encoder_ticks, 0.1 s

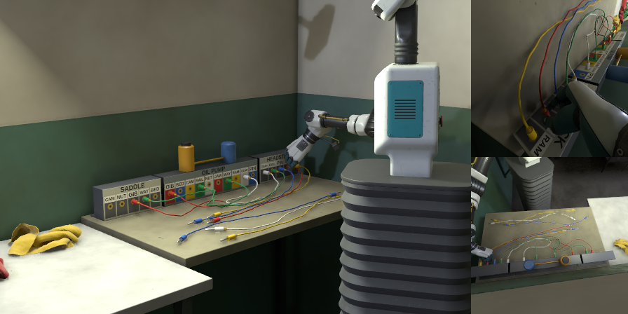R joints 20 58 61 76 -59 -115, 467 -682 874, 47 -54 -70, 42 83 -37, 0, tips 16 39 124, 16 60 126, 7 45 63, -10 43 56, -22 42 51. Torso joints 360. Base. Camera -96 1880 1442, 29 -94 -20, -95 -30 -1
2273,2707,2739,2909,1382,737,0,16,39,124,16,60,126,7,45,63,-10,43,56,-22,42,51,360,0,0,2048

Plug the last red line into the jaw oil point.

2325,2689,2693,2883,1366,707,0,20,79,100,25,15,96,7,45,63,-10,43,56,-22,42,51,360,0,0,2048
